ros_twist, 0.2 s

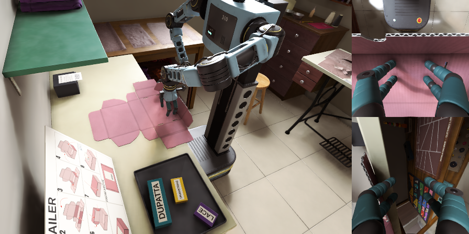R 309 -193 749, 83 15 -54, -54 0 -84, 55, tips 19 -36 131, 19 35 131, -19 36 131, -19 -36 131. L 359 35 817, 0 0 -100, 0 100 0, 56, tips 18 36 131, 19 -36 131, -19 -36 131, -19 36 131. Base. Camera 690 719 1517, -35 -62 -71, -90 42 7

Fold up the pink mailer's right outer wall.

right_twist: {linear: {x: 0.013, y: 0.012, z: 0.131}, angular: {x: 0.00, y: 0.00, z: 0.00}}
right_gripper: {position: 0.055}
right_thumb: {thumb_x: 0.000, thumb_y: 0.000, thumb_z: 0.000}
right_index: {index_x: 0.000, index_y: 0.000, index_z: 0.000}
right_middle: {middle_x: 0.000, middle_y: 0.000, middle_z: 0.000}
right_ring: {ring_x: 0.000, ring_y: 0.000, ring_z: 0.000}
left_twist: {linear: {x: 0.000, y: 0.000, z: 0.000}, angular: {x: 0.00, y: 0.00, z: 0.00}}
left_gripper: {position: 0.056}
left_thumb: {thumb_x: 0.000, thumb_y: 0.000, thumb_z: 0.000}
left_index: {index_x: 0.000, index_y: 0.000, index_z: 0.000}
left_middle: {middle_x: 0.000, middle_y: 0.000, middle_z: 0.000}
left_ring: {ring_x: 0.000, ring_y: 0.000, ring_z: 0.000}
cmd_vel: {linear: {x: 0.000, y: 0.000}, angular: {z: 0.00}}
